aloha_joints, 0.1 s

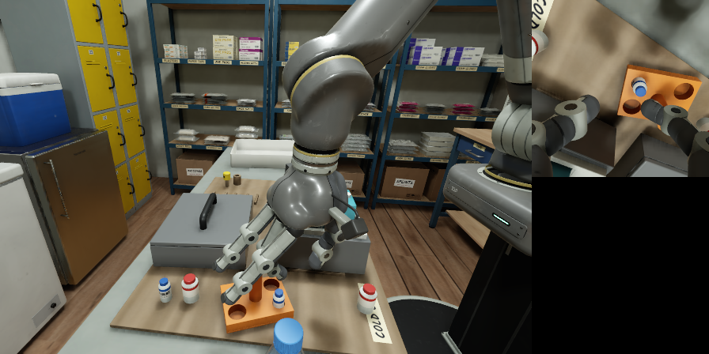R joints -7 26 16 109 -31 55 -3, 546 152 117, 3 -8 -100, 93 36 0, 42, tips 0 -34 176, 30 124 157, 0 32 178, -30 122 159. Torso joints 616. Base. Camera 620 499 418, -4 -92 -39, -100 4 2
[-0.120, 0.454, 0.278, 1.909, -0.537, 0.954, -0.052, 0.27, 0.000, -0.034, 0.176, 0.030, 0.124, 0.157, 0.000, 0.032, 0.178, -0.030, 0.122, 0.159, 0.616, 0.000, 0.000, 0.000]

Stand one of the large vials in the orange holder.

[-0.100, 0.317, 0.304, 2.074, -0.441, 0.911, 0.004, 0.28, 0.000, -0.034, 0.176, 0.030, 0.124, 0.158, 0.000, 0.033, 0.178, -0.030, 0.125, 0.157, 0.616, 0.000, 0.000, 0.000]
